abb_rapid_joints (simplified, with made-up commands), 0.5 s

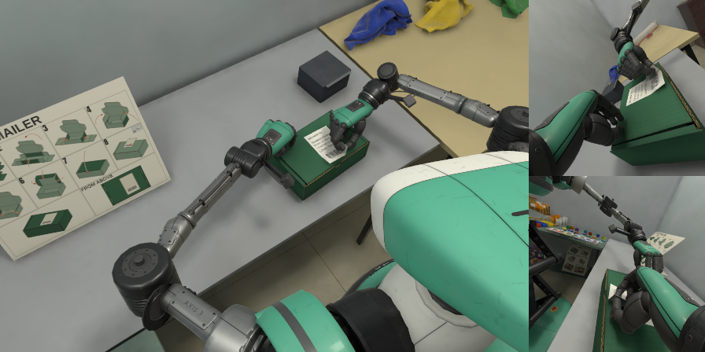R joints 69 50 -77 68 141 -82 -76, 464 -187 891, -37 37 -85, 10 93 36, 0, tips 17 39 107, 19 50 108, 7 45 63, -10 43 56, -22 41 51. L joints 76 33 -92 91 77 -16 -8, 542 -66 891, 24 -36 -90, -40 81 -42, 6, tips 13 -37 123, 21 -58 126, 4 -58 125, -12 -58 122, -28 -61 109. Torso joints 268. Base. Camera 14 300 1777, 45 -26 -85, -47 -88 2
T_ROB_R: MoveAbsJ [68.7,49.7,-77.1,67.9,140.5,-81.7,-76.1], v10, fine, tool0;
T_ROB_R: g_MoveTo 0.0;
T_ROB_R: Set_thumb [17.1,38.9,106.8];
T_ROB_R: Set_index [19.3,50.4,107.9];
T_ROB_R: Set_middle [6.6,44.7,62.9];
T_ROB_R: Set_ring [-10.0,42.8,55.7];
T_ROB_R: Set_little [-21.8,41.4,50.8];
T_ROB_L: MoveAbsJ [76.4,33.2,-91.9,90.9,77.4,-15.9,-7.8], v10, fine, tool0;
T_ROB_L: g_MoveTo 5.5;
T_ROB_L: Set_thumb [13.3,-37.3,123.5];
T_ROB_L: Set_index [21.3,-57.9,125.7];
T_ROB_L: Set_middle [3.8,-57.9,124.9];
T_ROB_L: Set_ring [-12.5,-57.7,121.7];
T_ROB_L: Set_little [-27.9,-60.6,109.3];
Set_torso [267.8];
Set_base [0.0,0.0,0.0];

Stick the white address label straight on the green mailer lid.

T_ROB_R: MoveAbsJ [67.4,50.2,-76.8,68.7,140.0,-80.5,-77.9], v30, fine, tool0;
T_ROB_R: Set_thumb [18.3,45.7,102.8];
T_ROB_R: Set_index [20.7,44.4,103.6];
T_ROB_R: Set_middle [6.6,44.7,62.8];
T_ROB_R: Set_ring [-10.2,43.0,55.5];
T_ROB_R: Set_little [-21.1,40.6,51.5];
T_ROB_L: MoveAbsJ [75.7,32.8,-92.6,90.1,78.3,-15.5,-8.9], v20, fine, tool0;
T_ROB_L: g_MoveTo 25.4;
T_ROB_L: Set_thumb [16.4,-17.4,126.7];
T_ROB_L: Set_middle [3.8,-58.0,124.9];
T_ROB_L: Set_ring [-12.5,-58.0,121.7];
Set_base [0.1,0.0,0.0];
